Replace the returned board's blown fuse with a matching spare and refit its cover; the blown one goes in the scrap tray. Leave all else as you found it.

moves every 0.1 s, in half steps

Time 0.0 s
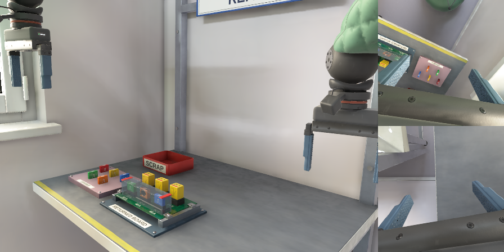C510 R573547391500600500416500553110e548416291 L406509431500600500416500553110e339351464

R496496498500500500460 L496498498
R489490494500496500500
R475482484500492500500
R457470469500484500500
R439458455500476500500
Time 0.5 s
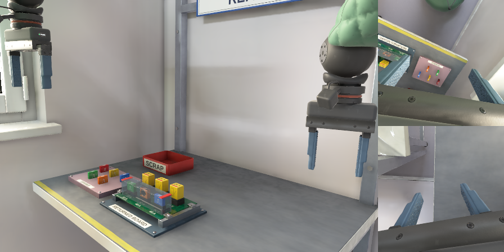C510 R567543386500600500411500546070e547416285 L406509431500600500416500554110e339351464

R432452451500474500500
R432454451500474500500
R435458454499474499500
R442462458499476499500e485532438
R446462463499478501500e484508455
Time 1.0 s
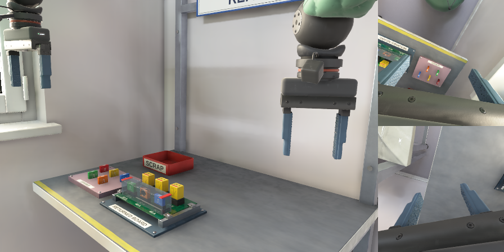C510 R550533375500600501403500524070e542421263 L406509430500600500415500553110e339352464

R444464461499478501500e478446485
R436454455499476499500e467388508 L497498500
R428450449497472500500e461398492
R423446446499470501500e456426475
R421448444499468501500e455440465
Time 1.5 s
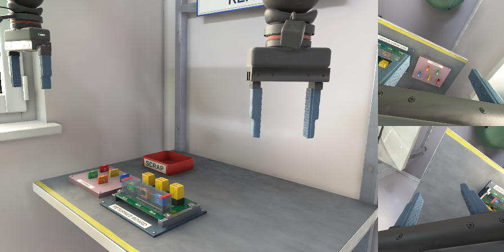C510 R533521363500600500400500499070e531399257 L405509431500600500415500553110e339352464

R427450445500470500500e454444469
R432456451500474500500e456450472
R446466463499480501500e467464478
R464478478499486501500e482484489
R482488489
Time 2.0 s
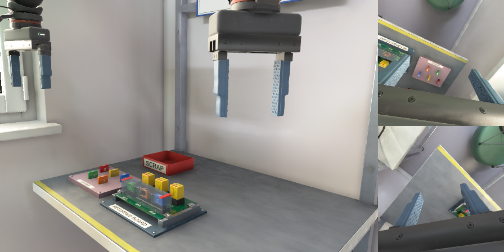C510 R519513353500600500402500480070e519386249 L406509430500600500415500553110e339352464

hold
R497496500
hold
hold
hold
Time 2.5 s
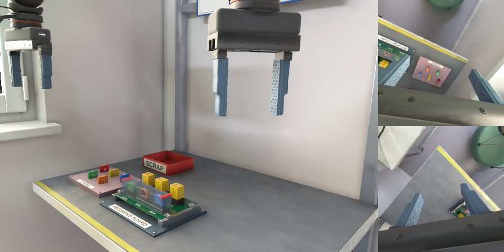C510 R519512352500600500402500480070e518385249 L406509430500600500416500554110e339352464

R496498498
R496500498501500501500
R499502499e513522494
R500502497501502501500e513526491
R499504496503504500500e512528492
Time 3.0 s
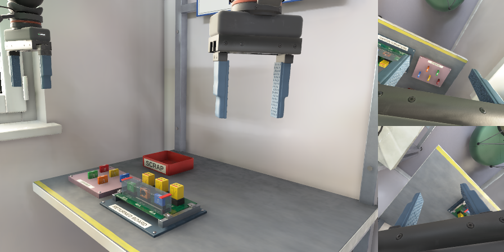C510 R519513352499600501402499481070e519387247 L406509431500600500416500553110e339352464

R497506497504504502500e512528489
R496506498503502503500e513534488
R497508497503502503500e514538485
R497512497504504504500e514540485
R496512498505504503500e514544482
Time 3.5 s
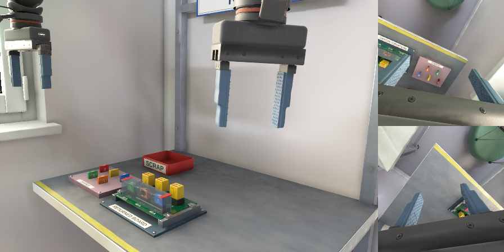C510 R519517352495600505401496484070e520395241 L406509431500600500416500553110e339352464

R494514500505504503500e515550481
R496516501505504506500e517552483
R494518502505504506500e518556484
R493520504505504506500e518560484
R490522506505504506500e518564484
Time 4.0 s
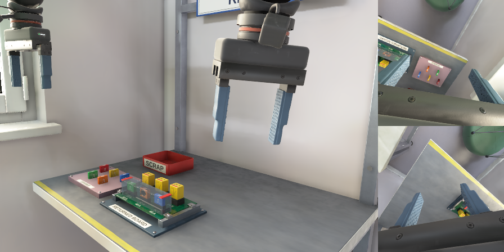C510 R518522353491599510401492488070e522405237 L406509430500600500416500553110e339352464

R487522509505504506500e518564487
R487522512507502507500e518566487
R485524516507502507500e522570494
R483526517507502507500e521572497
R480528520507500507500e521574500
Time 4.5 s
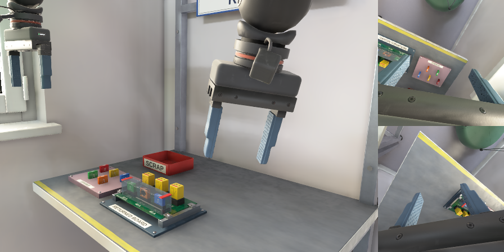C510 R515530357484597516402485489070e525420234 L406509430500600500416500553110e339352464

R479528524507500507500e522576504
R474528528507500507500e524578508
R474528531507498507500e525574516
R471528534507496507500e526572520
R468526536504496507500e528570526
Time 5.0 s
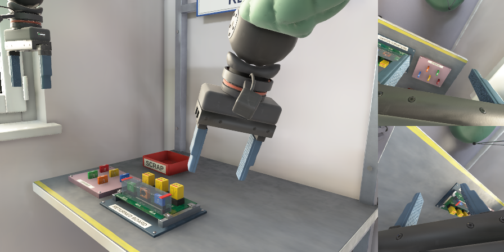C510 R509538365476595521403479486070e531438236 L406509430500600500416500553110e339352464

R465524539504496507500e528570529
R463526543505494506500e529570536
R465522545505494506500e529562541
R462522544504492507500
R460520546502492506500
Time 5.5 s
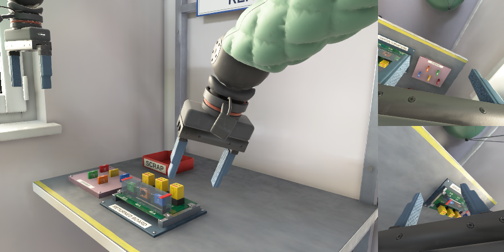C510 R500545377469592523406473479070e537454245 L406509431500600500415500553110e339352464

R457518548504490504500e529554557
R459516547503490503500e527544561 Le508506506
R457514548504488502500e529538565
R453514550501486501500e531538574
R456508550501486501500e529526578
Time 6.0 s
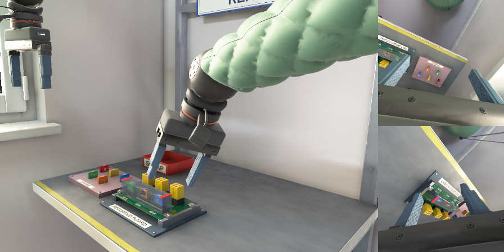C510 R489550390464591521409471469070e545465261 L406509430500600500416500553110e339351464

R461510543501488499500e524522572
R462508542500488497500e524518572
R461508540500488497500e524510578
R465506539500486497500e521504581
R467504535500486494500e518500578
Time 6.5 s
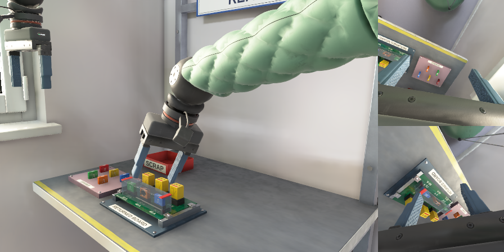C510 R480553401464592517413473458070e550468280 L406509431500600500416500553110e339351464

R470504532499486493500e517496576
R471504531499486493500e517488576
R476502527498488491500e514482576
R479500527498488491500e511478579
R483500523498488491500e509476570
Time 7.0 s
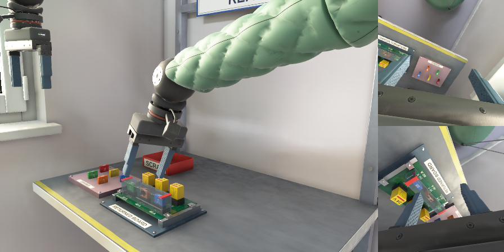C510 R474554409469594511417479448070e554465299 L406509431500600500416500553110e339351464

R486502520496488490500e507472571
R489500518498488489500e504470568
R492500518498488489500e503466567
R496498517498490489500e502464560
R499496514498492489500e499464559
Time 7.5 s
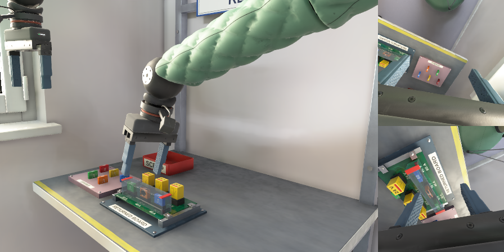C510 R473555414477597507421485440070e555456315 L406509431500600500416500553110e340351463

R502498511498492489500e497464554
R504498510497492487500e497462554
R506494510497492487500e496464549
R508494509498492489500e493464546
R509496508498494489500e495466539
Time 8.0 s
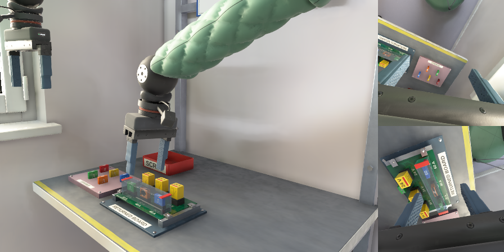C510 R475555417487599503424492435070e554445327 L406509431500600500416500553110e340351463

R508496506498496489500e495466537
R508494506498496491500e492468536
R510492505498494491500e492472531
R508492503498496491500e494474527
R507494502498498491500e493480528
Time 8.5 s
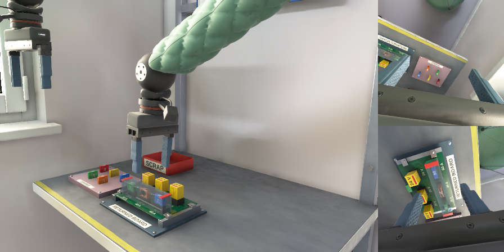C510 R478554418495600501426497433070e552437334 L406509431500600500416500553110e340351463

R508494503499498493500e494482521
R505496503500496494500e493484522
R504496502499498496500
R504494502499498496500
hold
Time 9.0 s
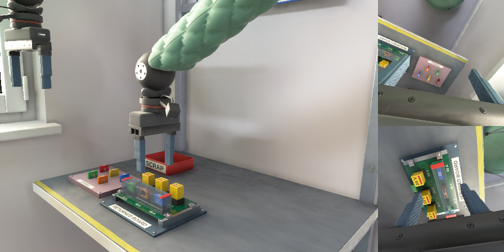C510 R480553419500600500428500431070e551433338 L406509431500600500416500553110e340351463

hold
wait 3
R496496498
R494494500e498494510
hold
hold
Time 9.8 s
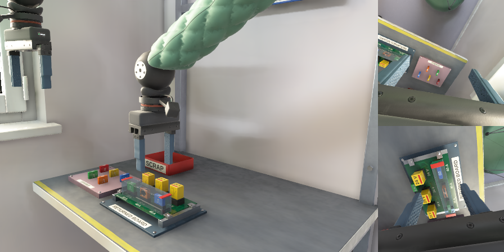C510 R480553419500600500428500431070e551431339 L406509431500600500416500553110e340351463

hold
R490508504500500500475e502530509
R482522510e503558516
R475538520500498500500e504580523
R472546525e496572541
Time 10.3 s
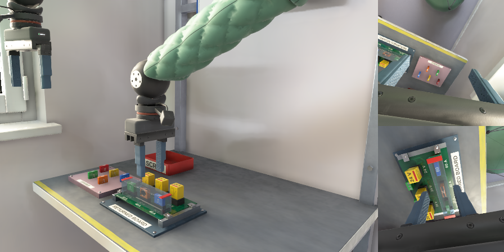C510 R476559422499600500428499430045e552441341 L406509430500600500415500553110e340351463

R475548520e492552545
R484544512e494538532
R491538502e494534521
R496532498e501540507
R497528497e500546497
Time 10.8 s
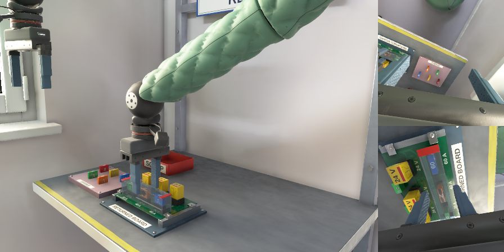C510 R474571424500600500428499430045e551452347 L406509431500600500416500553110e340351463

R499524499e500548494
R499510501
hold
R496496501
R496498498500498500475
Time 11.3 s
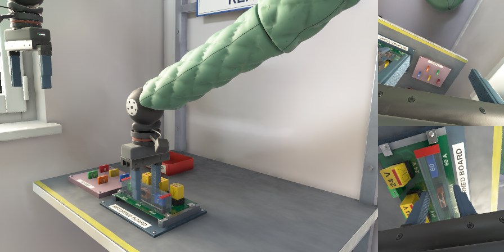C510 R474573424499600500429500430045e551457346 L406509431500600500415500553110e339351463

hold
hold
hold
hold
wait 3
R496488498
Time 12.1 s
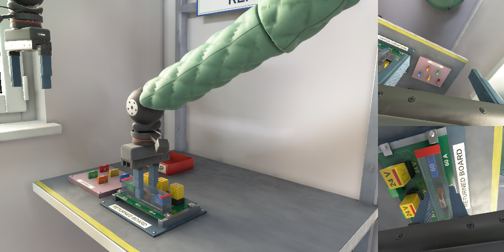C510 R474573424499600500429500429029e551457345 L406509431500600500416500553110e339351463

R496478498
R496464498
R497448497
R499442499
R504432504e500462494
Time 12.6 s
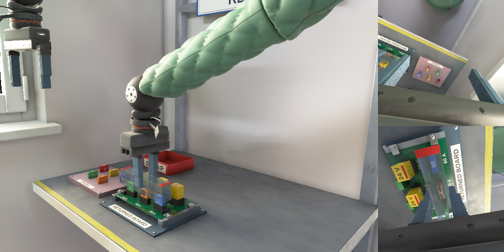C510 R474564424499600500429500430029e552453342 L406509430500600500416500554110e339351463

R520434522e500462497 Le506512516
R540448542
R559470560499502499500
R572482575
R577494578e494498527
